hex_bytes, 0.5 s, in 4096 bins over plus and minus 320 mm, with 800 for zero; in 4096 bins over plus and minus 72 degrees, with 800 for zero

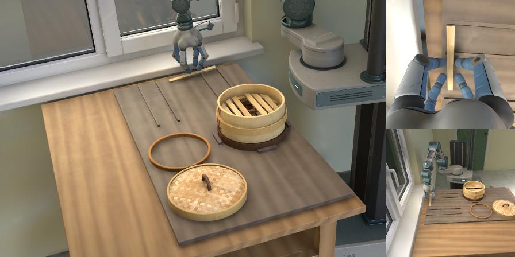R -86 985 1970, 6 100 2, -40 5 -91, 37, tips 0 -28 157, 28 0 158, 0 28 157, -28 0 158. Base. Camera 1045, -4 54 84, 100 8 0

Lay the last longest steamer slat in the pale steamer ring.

7F5808872803806803C57800800800800800800800800800800800800800800800
